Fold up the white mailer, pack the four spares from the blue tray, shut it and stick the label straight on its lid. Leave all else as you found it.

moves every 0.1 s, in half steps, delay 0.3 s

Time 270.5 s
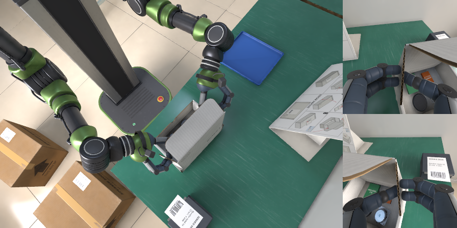C570 R484662267570564469455507411000t500493628i512508629m488508628e381634333 L526663308531564430411494455000t500509628i512494629m488493629e461634412

R512498516504532484500 L484498488486468504500
R510498512502522488500 L488498490488476502500
R508498508500512492500
L494498496
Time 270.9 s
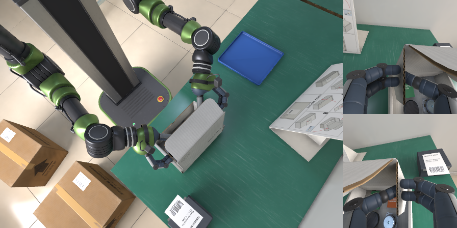C570 R485662268567561458439513422000t500492629i512508629m488509629e377635339 L524663306542560432422487439000t500509629i512493629m488493629e455635417

hold
hold
R502498506
R498502510498498496500t500515488i500488494m500489495 L490500502496504498500t500484487i500511494m500512494
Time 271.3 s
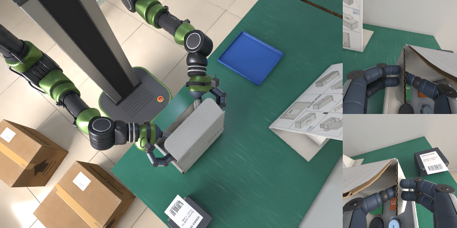C570 R486662269566559452433516428000t500492629i512508629m488509629e375635341 L523663305548558434427484433000t500509629i512493629m488493629e452635419

R488508520492496492500t500512491i500490496m500491497 L482508512492504494500t500487491i500508496m500509496
R480518530488494488500t500510492i500492496m500493497 L472518520488506488500t500489492i500507497m500507497
R472528536482492484500t500509493i500493497m500494498 L464526528484506482500t500491493i500506497
R468534540480492482500t500508494i500494497m500495498 L460532534482508480500t500492494i500505498m500506497
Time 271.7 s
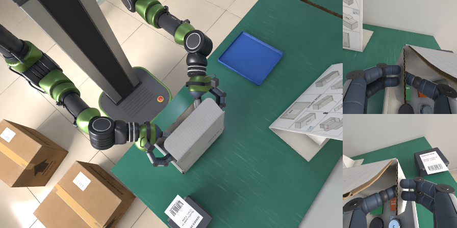C570 R486662269566558452433516428000t500492629i512509629m488509629e374635342 L523663306548557434427484433000t500509629i512493629m488493629e452635419

R468538540478492482500t500507495i500494498 L460538534482508480500m500506498
R468540538478494482500m500495498 L462540532482508478500t500493495i500505498m500505498
R472542536478494482500t500506496 L464542530482506478500t500494496
R474544534478494484500i500494498m500495498 L466544528482506478500
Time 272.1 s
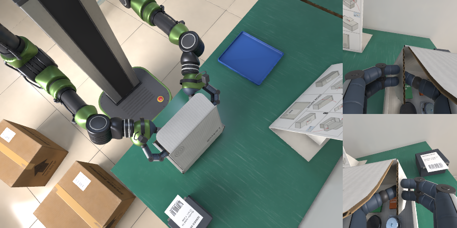C570 R482666274572547449437515424000t500492629i512510630m488509630e368635347 L518667310551547428424485437000t500509629i512491630m488492630e447635425

R476544532478492484500t500505496 L470546526482506480500
R478544530478492484500 L472546524484508480500i500505499
R480546526478492484500i500494498 L476548520484508480500t500495496
R484544522480494486500 L478546518486506480500
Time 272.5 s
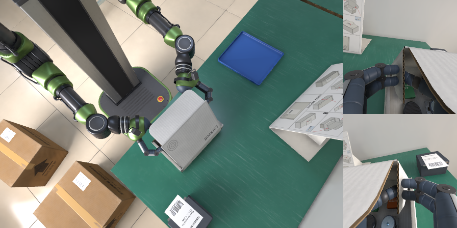C570 R477673279577534446440512421001t500492629i512511630m488509631e363635352 L514673315554533422421488440001t500509629i512491630m488491631e442635431

R488542518482494488500 L482544514486506482500i500506498
R492532514486496492500t500505497 L486534512490504486500t500497498i500503499m500503498
R496518510490496494500 L488522508494504490500t500500501i500501500m500501500
L492510504t500502500i500499500m500499500
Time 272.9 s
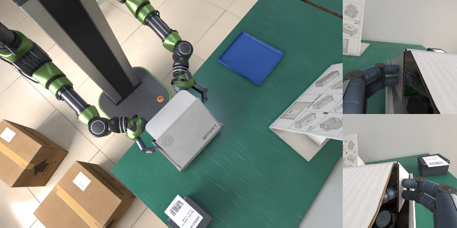C570 R473680282581520446443508418001t500492629i512511630m488509631e362635354 L510680318554520418418492443001t500509629i512490630m488491631e441635431

R502500506 Lt500503500i500497500m500497500
Lt500504499i500496499m500496499
Lt500508500i500492499m500492499
Li500492499m500492499
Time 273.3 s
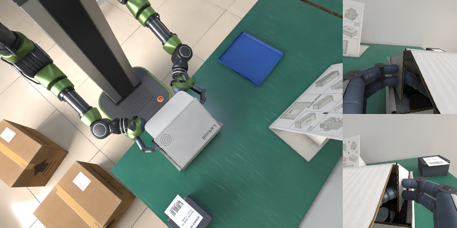C570 R472683283583515446444506417001t500492629i512511630m488509631e363635353 L509683319554515417417494445003t500510629i512489631m488490632e442635430

Lm500493499
Lt500503500i500499500
Lm500499500
L496498506m500502500
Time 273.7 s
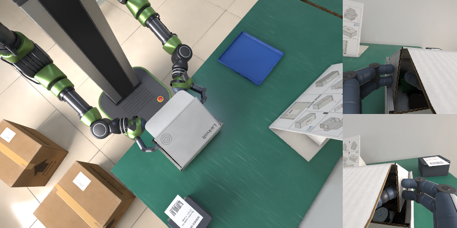C570 R472683283583515446445506417000t500492629i512510630m488509631e363635352 L509683319553514417416494445019t500517629i512481630m488481631e442635430

L488498516i500502500
L476500530
L464500544m500502500
L468500558
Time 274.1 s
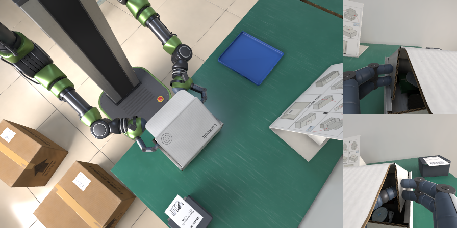C570 R473683283583515446445506417000t500492629i512510630m488509631e363635352 L509683319553514417416494445022t500519629i512481630m488480630e442635430

L490498570
L524494578
L562486582
L568484570
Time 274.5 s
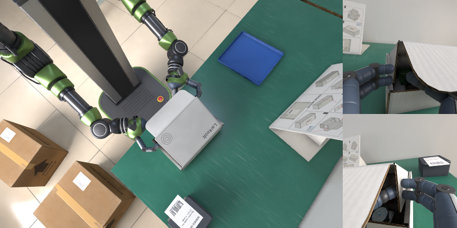C570 R473683283583515446445506417000t500492629i512510630m488509631e363635352 L504684326553515417416494445020t500519629i512482630m488482630e437634435

L550488546
hold
hold
hold
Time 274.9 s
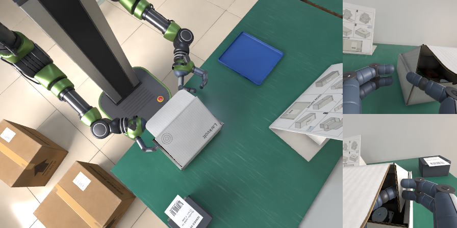C570 R473683283583515446445506417000t500492629i512509630m488509631e363635352 L512682338553514417416494446020t500519629i512482630m488482630e432633434

hold
L510450494506502508500t500501500i500499500m500499500
Rt500504497m500495496 L520406486514504514500
L532390464518506520500
L534412438522506524500
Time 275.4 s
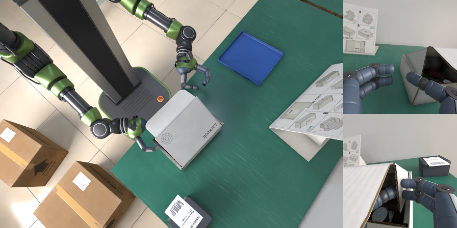C570 R473683283583515446445506417000t500492629i512509630m488509631e363635352 L514681340553514417416494445020t500519629i512482630m488482630e432633432

L540454404522506526500
L545486378524506526500
L547512358524508526500
L547522350524508526500
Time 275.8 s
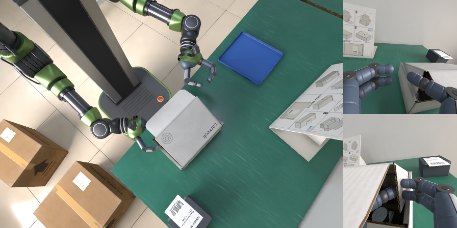C570 R473683283583514446445506417000t500492629i512509630m488509630e363635352 L518667335549527417416491447022t500520629i512481630m488481630e433633432

L545526346524508526500
L545528346524508528500
L537528348524508528500
L527530354522506526500
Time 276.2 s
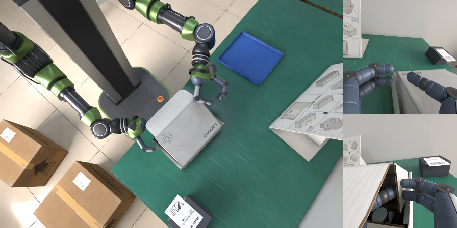C570 R473683283583515446445506417000t500492629i512509630m488509630e363635352 L525668313540544420415485449022t500520629i512481630m488481630e451635421

L497532370518506520500
L464536386514504514500
L422542406
L394546422502502502500
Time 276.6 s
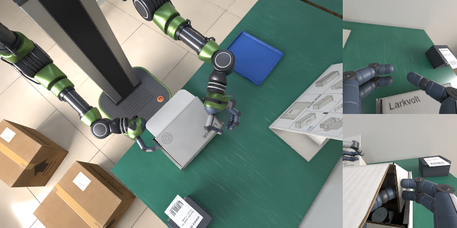C570 R473683283583515446445506417000t500492629i512509630m488509630e363635353 L532673288529560425416478450022t500520629i512481630m488481630e471629400

L384548444498500498500
L394546462496500496500
L422538486494500496500
Rt500503498i500497499m500496498 L454528502494500496500
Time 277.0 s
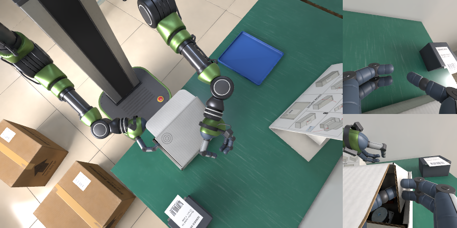C570 R473683283583515446445506417000t500492629i512509630m488509630e363635353 L523680270523566429417476450022t500520629i512481630m488481630e476623386

Rt500501499i500499499m500499499 L476522514494500496500
Rt500499500i500501500m500501500 L484518516496500496500
Rt500498500i500502500m500502500 L486516514496500496500
Rt500496500i500503500m500503500 L488514512496500496500
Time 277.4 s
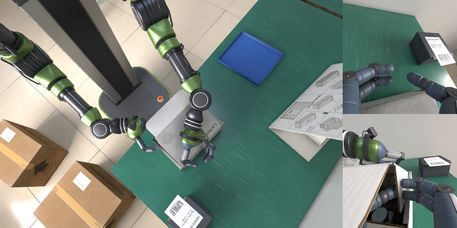C570 R473683283583514446445506417000t500492629i512509630m488509630e363635353 L509687265525564427416477451022t500520629i512481630m488481630e470624385

Rt500495500i500505500m500504500 L492510510496500496500
R498498502t500492500i500509500m500508500
R490498508t500493500i500506500m500508500
R480498518m500504500
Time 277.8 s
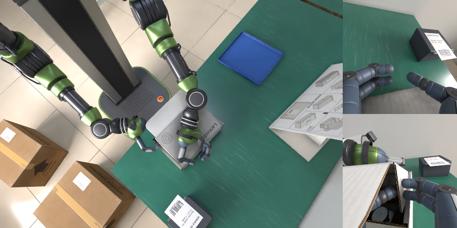C570 R473683283583515446445506417005t500490629i512511630m488512630e363635353 L506690267527561426415478451022t500520629i512481630m488481630e468626387

R464500532
R450502540m500499500
R436500524
R426498496
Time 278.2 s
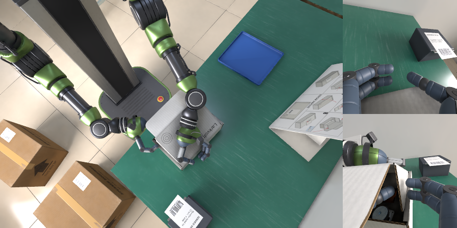C570 R472683284583515446445506417020t500482629i512518630m488519630e362635354 L506690267527561425415479452022t500520629i512481630m488481630e468626387

R418488456
R420482432498498504500t500504500i500496500m500497500
R440474444490490520500m500496500
R466470472482480540500t500504500i500495500m500496500
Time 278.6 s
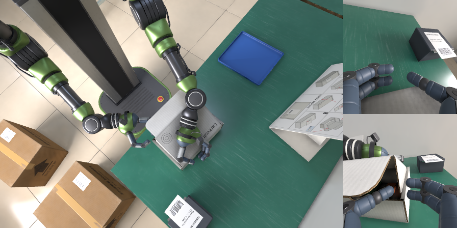C570 R462683288583515446445506417020t500481629i512518630m488518630e358633360 L506690267527561425415479452022t500520629i512481630m488481630e468626387

R484468498474474554500t500504500i500495500m500496500
R490466508468472560500t500504500i500495500m500496500
R492466512462476562500t500504500i500495500m500496500
R494466512456478560500t500504500i500495500m500496500
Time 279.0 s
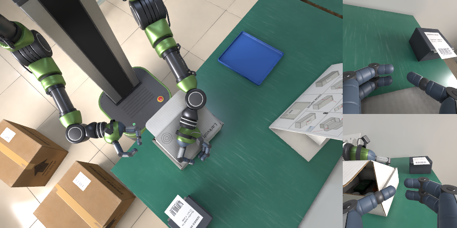C570 R452680279584520450450498414013t500485629i512515630m488515630e362633363 L506690267527561425415479452022t500520629i512481630m488481630e468626387

R494466512452480558500t500504500i500495500m500496500
R494466514448482554500t500504500i500495500m500496500
R494466516444486548500t500504500m500496500
R496468516438488542500m500496500
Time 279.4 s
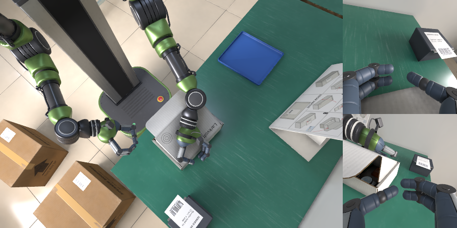C570 R451675281581539456469465411003t500489629i512509630m488511630e360633365 L506690267527561425415479452022t500520629i512481630m488481630e468626387

R496468516434490538500t500501500m500499500
R494470516432492532500t500503498i500497499m500498499 Lm500501500
R494470518430494526500t500505497i500495498m500497498
R496472520428494522500t500505497m500496498
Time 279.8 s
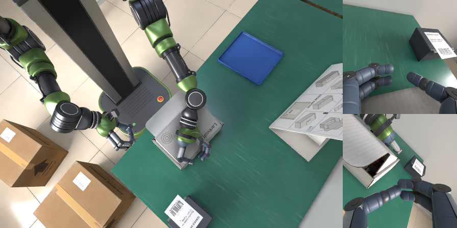C570 R450670283573546450491434426000t500494629i512505630m488506630e354631366 L506690267527561425415479452022t500520629i512481630m488481630e468626387

R506472528428494516500t500503498i500497498m500498499
R520472540432494510500t500501500i500499499m500500501
R544476562450494504500i500499500 Lm500500501
R568482582472496502500
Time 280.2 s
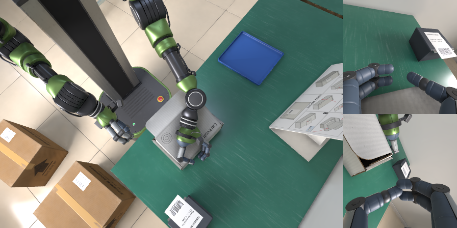C570 R449665285569536437507410457000t500496628i512503630m488505629e343629366 L506690267527561425415479452022t500520629i512481630m488481630e468626387

R592490600t500501500i500499500
R606498606 Lm500501500
R600504596
R582508576
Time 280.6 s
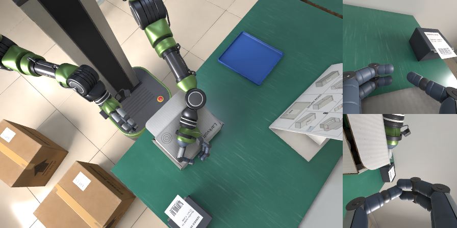C570 R454661294570518431512402487000t500495629i512504631m488505630e336628356 L506690267527561425415479452022t500520629i512481630m488481631e468626387

R550506546i500499499 Lm500501499
R524504522
hold
R500500502
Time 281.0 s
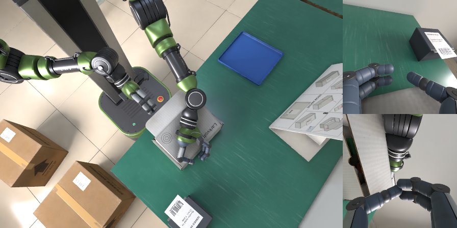C570 R470661309569517430512401489000t500495629i512504631m488505631e347632345 L506690267527561426415479452022t500520629i512481630m488481631e468626387

hold
hold
hold
hold
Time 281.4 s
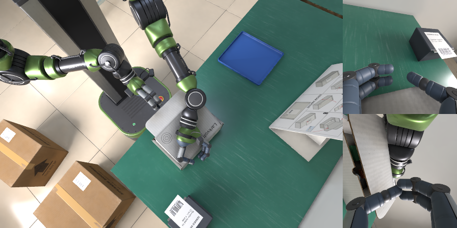C570 R473662312570517430512401488000t500495629i512504631m488505631e351633344 L506690267527561425415479452022t500520629i512481630m488481631e468626387

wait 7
R504520496498500498500
R508540492496500496500
R510552490492500492500
R508550492490500490500
R508546492492500492500
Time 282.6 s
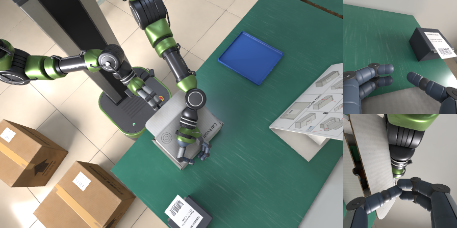C570 R474663312570516430512401489000t500495629i512504631m488505631e351633344 L506690267527561425415479452022t500520629i512481630m488481631e468626387

R512544490
R516540484500500500500 Lm500499500
R522538480504500504500
R526530476508500508500
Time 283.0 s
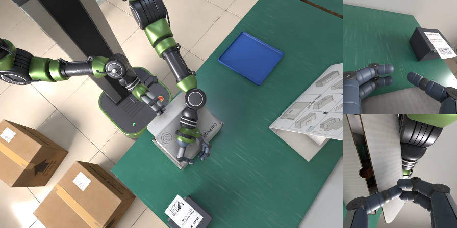C570 R476672310570510430507400493000t500495629i512504631m488505631e352633345 L506690267527561426415479452022t500520629i512481630m488481631e468626387

R528522472510500510500
R526514474512500512500
R522504476514500512500t500502499i500498499m500498499
R516500486510500510500t500503498i500496498m500497498 Lm500501500
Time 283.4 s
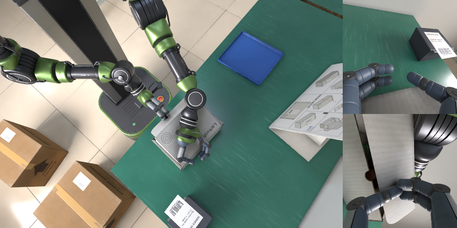C570 R479678306570513430509401491000t500496629i512504631m488505631e357634346 L506690267527561425415479452022t500520629i512481630m488481631e468626387

Rt500503498
hold
Rt500503498
hold
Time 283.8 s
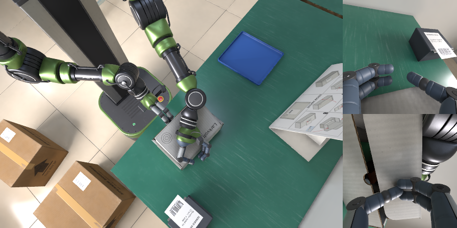C570 R482679303569522431516402485000t500496628i512504630m488505630e362635346 L506690267527561425415479452022t500520629i512481630m488481631e468626387

Rt500504498m500497498
R502500500
R502504504 L496504510494500498500
R502510506m500497499 L496504510490500494500
R500516508 L496504510486500490500
R498518508 L496504510484498488500
R496520508t500503499 L496504510484498488500
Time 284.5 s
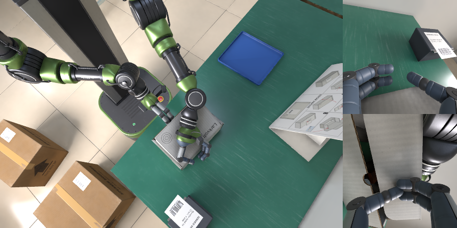C570 R482680303569522431516403484000t500497627i512503630m488504629e362635346 L506690267527560425415479452022t500520629i512481630m488481631e468626388

R488514508m500498499 L496504508482498488500
R476506510 L496504508482498486500m500499500
R454492500t500503499 L496504510480498484500
R428480480t500502499i500498499m500499499 L494504510476500480500
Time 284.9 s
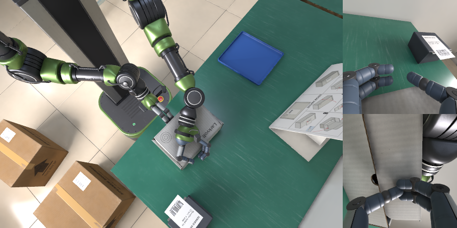C570 R482683304569523431516403484000t500497628i512503630m488504630e362635346 L506689268531553421413482454022t500520629i512481630m488482630e467627389

R426474472 L494504510478500484500
R448480478 L496504508484500490500m500498500
Rm500498499
hold
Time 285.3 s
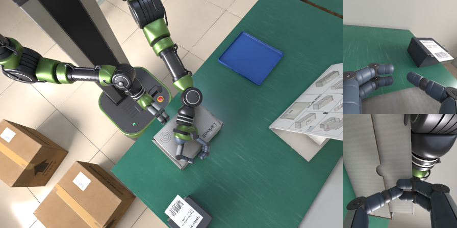C570 R476683304569523431516403484000t500496628i512503630m488504630e356634347 L506688268536541416412487455022t500520629i512481630m488482630e466627390

hold
Rt500501499i500498499m500499499 L498508508
Rt500500501i500500499m500500501
hold
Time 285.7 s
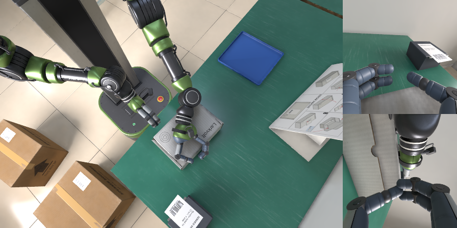C570 R469680301569523431516403484000t500496628i512503630m488505630e350633348 L506688268538535414411489456022t500520629i512481630m488481630e466627390

Ri500499500m500499500
Ri500499500m500499500
hold
hold
Rt500500499
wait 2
Rm500499499
Rt500501500 Lm500499501
hold
Ri500499499
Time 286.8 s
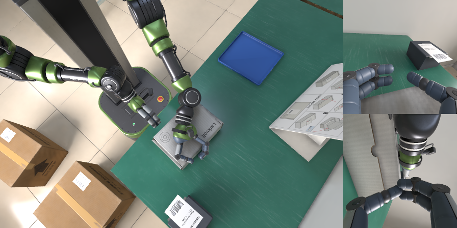C570 R469680301569522431516403484000t500496629i512504631m488505631e350633348 L506688268538535414411490456022t500520629i512481630m488481631e466627390

hold
hold
Lm500500499
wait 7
Lm500500501
hold
hold
hold
Lm500499500
hold
hold
hold
hold
hold
R514484506512500510500 L518476518
R530468512522500522500 L536446532m500500499
R544454518532500530500 L556426550
R548452520534500534500 L562422564
R550456512534500534500 L566436578
R554462498534500534500 L566446588
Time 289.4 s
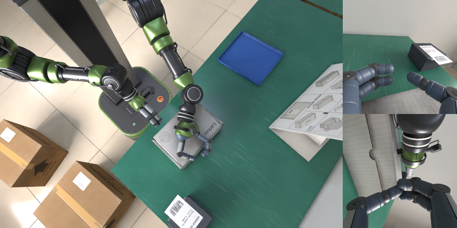C570 R472678302567532433523405478000t500496629i512504631m488505631e352634348 L509684270538535414411489456022t500520629i512481630m488481631e465629393

R560474474536500534500 L566454592
R564488458534500534500 L562460590
R550512458524500524500 L544472566
R530538472
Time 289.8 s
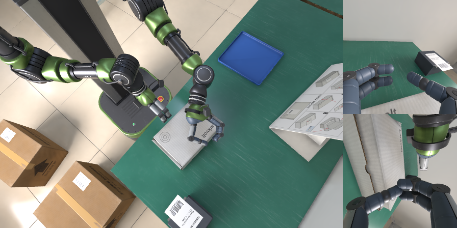C570 R480672304558556441540417460000t500496629i512504631m488505631e368635346 L520673283538534414411488456022t500520629i512481630m488481630e464632403

R510556488 L506494512
R500558496502500500500
R498552500
R498546502
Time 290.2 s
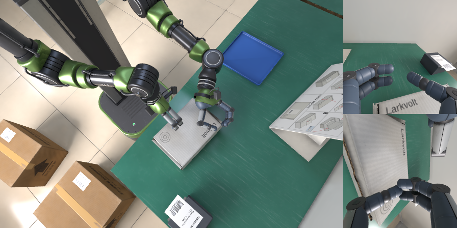C570 R488675298550571450550429450000t500496629i512504631m488505631e386634341 L527669293537534414411487456022t500520629i512481630m488481630e462633409

R500538500
R500532500
R498522500
R498514500
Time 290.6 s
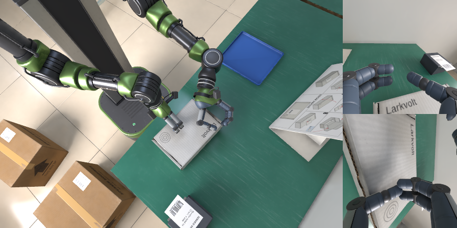C570 R488683298550571450550430450000t500496629i512504631m488505631e386634341 L527669294538534414411488456022t500520629i512481630m488481630e462633409

L498498502
R498498500
R498468500
R498434500
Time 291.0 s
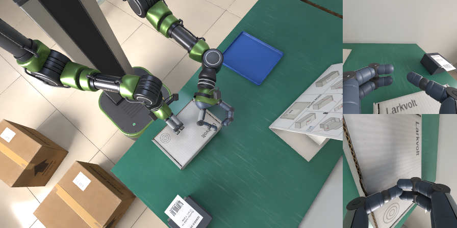C570 R488687297550571450550430450000t500496629i512504631m488505631e386634341 L527669293538534414411488456022t500520629i512481630m488481630e462633409

R500398500
R498384502
R498410502
R498450502
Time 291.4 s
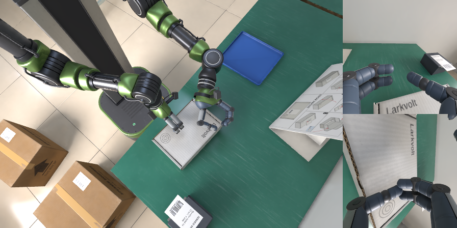C570 R488681297550571450550429450000t500496629i512504631m488505631e386634341 L527669293538534414411488456022t500520629i512481630m488481630e462633409

hold
hold
R498498500
hold
